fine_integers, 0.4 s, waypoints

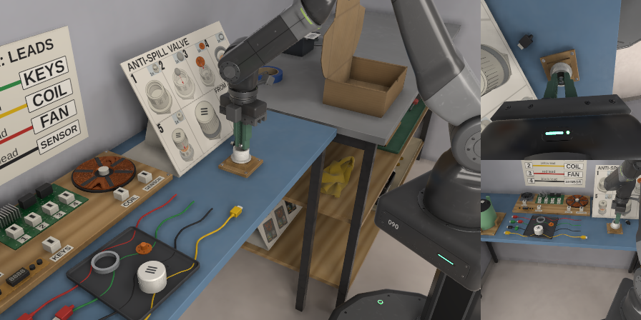R 310 -446 67, 0 0 -100, -26 97 0, 13. Camera 894 355 644, -49 -68 -54, -82 58 1
30982,-44593,6710,4108,-31117,-6,1272

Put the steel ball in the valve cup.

30982,-44597,6720,4114,-31122,19,2772
